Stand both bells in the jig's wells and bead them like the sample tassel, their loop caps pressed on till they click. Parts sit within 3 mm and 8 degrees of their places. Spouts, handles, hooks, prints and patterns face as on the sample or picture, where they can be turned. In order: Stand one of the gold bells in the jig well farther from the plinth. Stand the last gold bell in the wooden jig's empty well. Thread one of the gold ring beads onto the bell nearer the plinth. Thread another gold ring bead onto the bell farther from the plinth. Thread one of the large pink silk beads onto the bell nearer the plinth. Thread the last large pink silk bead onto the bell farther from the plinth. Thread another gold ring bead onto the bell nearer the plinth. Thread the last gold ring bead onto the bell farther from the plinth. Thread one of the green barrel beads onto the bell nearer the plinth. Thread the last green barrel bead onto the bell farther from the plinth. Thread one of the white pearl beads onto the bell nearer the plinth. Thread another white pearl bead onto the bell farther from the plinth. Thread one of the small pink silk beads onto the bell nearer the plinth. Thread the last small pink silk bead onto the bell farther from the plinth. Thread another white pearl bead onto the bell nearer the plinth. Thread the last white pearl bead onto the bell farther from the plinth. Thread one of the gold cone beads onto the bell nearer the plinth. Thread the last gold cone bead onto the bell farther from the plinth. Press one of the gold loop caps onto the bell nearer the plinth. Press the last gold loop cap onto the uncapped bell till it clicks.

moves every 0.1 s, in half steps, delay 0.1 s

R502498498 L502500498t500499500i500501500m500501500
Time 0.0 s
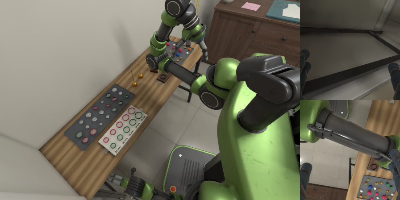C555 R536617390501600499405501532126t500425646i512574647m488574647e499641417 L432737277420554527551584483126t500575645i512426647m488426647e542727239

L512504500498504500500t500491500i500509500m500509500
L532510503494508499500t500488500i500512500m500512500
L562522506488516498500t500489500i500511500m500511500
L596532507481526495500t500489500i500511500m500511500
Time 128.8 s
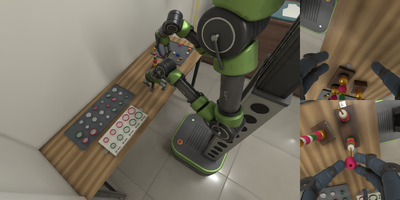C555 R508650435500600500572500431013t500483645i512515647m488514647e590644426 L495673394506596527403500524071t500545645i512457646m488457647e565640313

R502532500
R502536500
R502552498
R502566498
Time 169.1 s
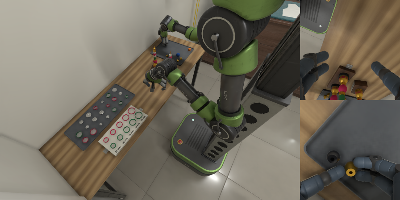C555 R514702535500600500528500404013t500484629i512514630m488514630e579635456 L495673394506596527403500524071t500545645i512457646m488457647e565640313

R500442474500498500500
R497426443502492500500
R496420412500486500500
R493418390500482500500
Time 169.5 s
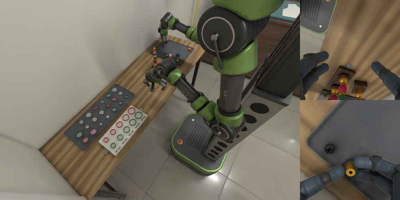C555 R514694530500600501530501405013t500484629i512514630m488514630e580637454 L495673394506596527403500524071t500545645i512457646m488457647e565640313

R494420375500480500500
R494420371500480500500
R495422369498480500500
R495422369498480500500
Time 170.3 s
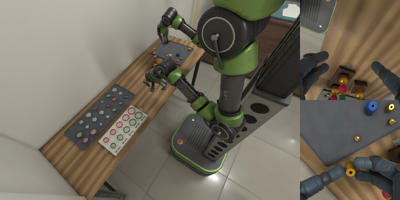C555 R511670492499600501549501413013t500484629i512514630m488514630e590643437 L495673394506596527403500524071t500545645i512457646m488457647e565640313

R493426367498478500500
R494434363498478500500
R494442361498478498500
R493452357498478500500i500500501
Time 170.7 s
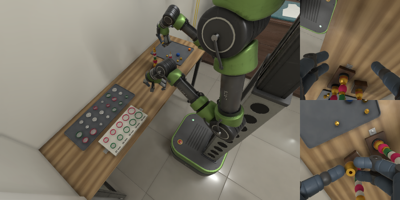C555 R510659472499600501559501419013t500484629i512514630m488514630e592644432 L495673394506596527403500524071t500545645i512457646m488457647e565640313

R491464355498480500500
R491478353498480500500
R493488357500482500500t500502499
R495496378500484500500t500501500i500499499
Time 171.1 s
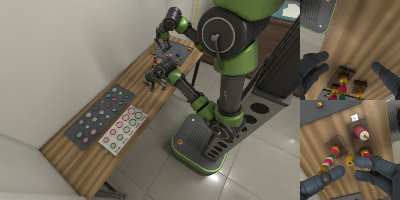C555 R508653450500600501567501426012t500484629i512514631m488514630e592644429 L495673394506596527403500524071t500545645i512457646m488457647e565640313

R497498404498488500500
R499500441498492500500t500504501i500496500m500496501
Ri500496500
Rt500501500i500499500m500499500
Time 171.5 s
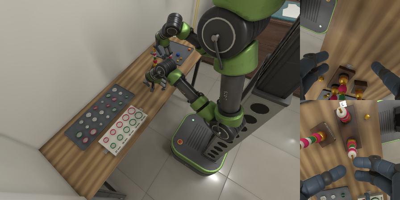C555 R508653436500600501572501430008t500487629i512512631m488512631e593644426 L495673394506596527403500524071t500545645i512457646m488457647e565640313

Rt500501499i500498499m500499499
R502498498m500499499
R502498498t500502500m500498500
hold
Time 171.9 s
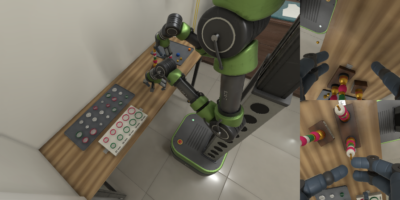C555 R507653435500600500572500431005t500488628i512510630m488510630e592644426 L495673394506596527403500524071t500545645i512457646m488457647e565640313

hold
Rt500500501i500500501
hold
hold
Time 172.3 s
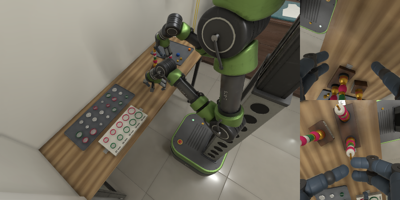C555 R507653435500600500572500431003t500489629i512510630m488509630e592644426 L495673394506596527403500524071t500545645i512457646m488457647e565640313

hold
hold
hold
Rt500498502i500502502m500502502
Rt500487511i500514511m500514511
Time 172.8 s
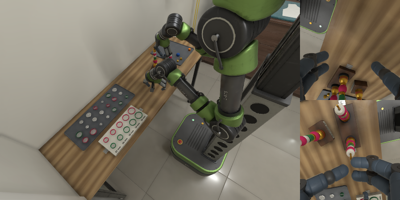C555 R507653435500600500572500431003t500489630i512510631m488509630e592644426 L495673394506596527403500524071t500545645i512457646m488457647e565640313

Rt500463519i500536518m500536519
Rt500447515i500549515m500549516
Rt500452505i500545506m500546506
Rt500470498i500529499m500529499
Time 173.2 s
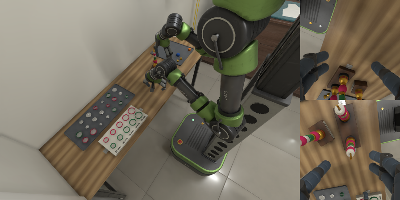C555 R507653435500600500572500431083t500448649i512549650m488548650e592644426 L495673394506596527403500524071t500545645i512457646m488457647e565640313

hold
Rt500494499i500509498m500509498
Rt500496499i500506498m500507498
R509494497500502500500t500506499i500495499m500495499 L509498493501498496500
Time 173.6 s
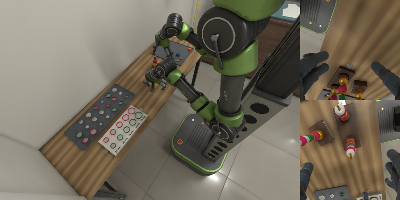C555 R507653435500600500572500431126t500427646i512571648m488570648e592644426 L495673394506596527403500524071t500545645i512457646m488457647e565640313

R522484491500506500500t500511499i500490499m500490499 L525498484500494488500
R541472486500512502500t500511500i500489500m500489500 L548500463500488478500
R561460484501520504500t500511499i500489499m500490499 L577506439495484469500
R577462490501528506500t500512500i500489500m500489500 L596514418493480467500
